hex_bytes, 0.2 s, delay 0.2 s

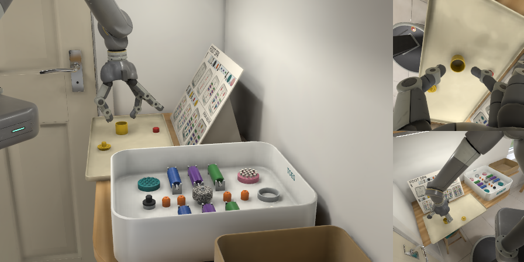R -241 468 1471, 1 100 0, 89 -1 45, 56, tips 0 -41 176, 30 122 159, 0 39 178, -30 122 159. Base. Camera 539, 0 34 94, 100 0 0

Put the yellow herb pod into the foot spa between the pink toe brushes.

8057FE80B800800800A948008387FF8007EC8138007CB8018007EC813800800800
